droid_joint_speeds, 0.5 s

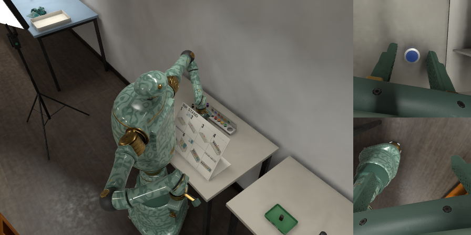R joints 117 84 -89 110 158 -145 85, 352 -448 371, 0 0 -100, 0 -100 0, 110. L joints 20 94 -72 130 56 -38 19, 226 364 32, 17 -20 -96, -73 -68 1, 44. Torso joints 415. Base. Camera 601 -1051 1541, -27 67 -70, 94 34 -3

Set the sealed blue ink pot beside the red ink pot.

[0.00, 0.00, 0.00, 0.00, 0.00, 0.00, 0.00, 0.00, 0.00, 0.00, 0.00, 0.00, 0.00, 0.00, 0.00, 0.83, 0.000, 0.000, 0.000, 0.000]
